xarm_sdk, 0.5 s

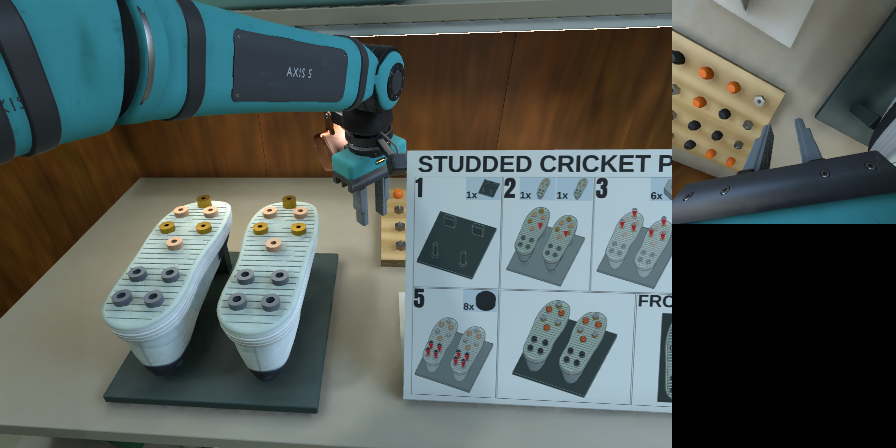R 501 -436 96, 6 -5 -100, -41 91 -7, 31. Base. Camera -83 -265 478, 82 -15 -55, -21 -98 -5
arm.set_servo_cartesian([500.9, -435.8, 96.2, -175.8, 2.1, -155.6])
arm.set_gripper_position(237)
base.move(0.0, 0.0, 0.0)

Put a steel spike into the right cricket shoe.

arm.set_servo_cartesian([495.9, -485.0, 55.7, -179.9, 0.4, -139.3])
base.move(0.2, 0.0, 0.0)
